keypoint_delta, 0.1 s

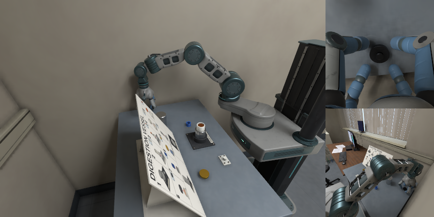R -140 545 837, -1 100 0, -76 0 65, 55, tips 0 -37 158, 37 0 158, 0 37 157, -37 0 158. Base. Camera 572, -4 54 84, 100 7 0

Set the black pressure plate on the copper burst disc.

R500507500504500497497500503t500500500i500500500m500500500r500500500 B500500500
